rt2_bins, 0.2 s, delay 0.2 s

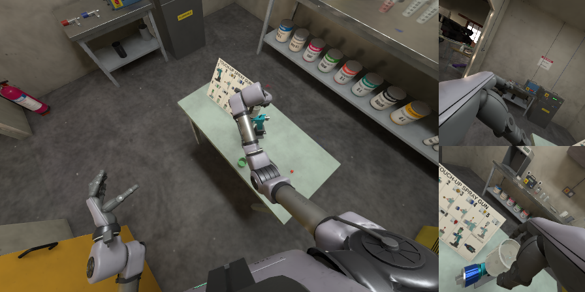R 596 -338 330, 1 -1 -100, 51 -86 2, 48, tips 15 4 124, 24 90 126, 5 44 72, -11 41 63, -27 38 58. L 383 286 452, 78 -52 -36, -61 -76 -22, 96, tips 15 12 123, 26 -105 124, 5 -106 125, -16 -106 122, -40 -102 103. Base. Head -18 69. Camera 213 -17 958, 34 -11 -93, -31 -95 0

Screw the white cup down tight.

0 130 127 128 127 128 207 128 128 128 128 128 128 128 128 128 128 128 128 128 128 128 128 128 128 128 128 128 128 0 128 128 128 128 128 128 128 128 128 128 128 128 128 128 128 128 128 128 128 128
